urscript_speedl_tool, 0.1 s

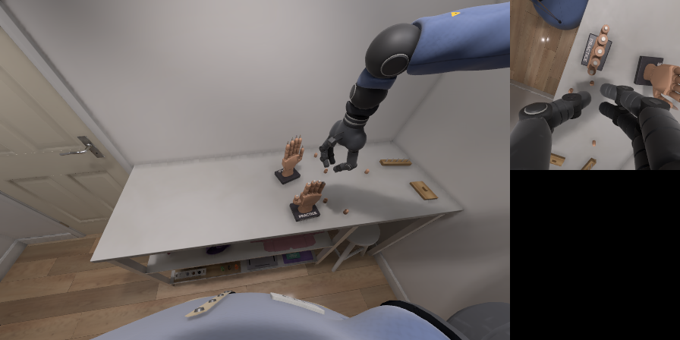R 286 452 430, 2 100 2, -48 -1 88, 12, tips 0 -17 176, 15 17 177, -15 17 178. Base. Camera 1608, 0 75 67, 100 0 0

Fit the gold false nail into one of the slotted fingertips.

speedl(in_tool([-0.234, -0.008, 0.008, 0.04, -0.09, 0.43]), a=5)
rq_move(238)
set_thumb([0.000, 0.000, 0.000])
set_index([0.000, 0.000, 0.000])
set_middle([0.000, 0.000, 0.000])
set_base([0.000, 0.000, 0.00])
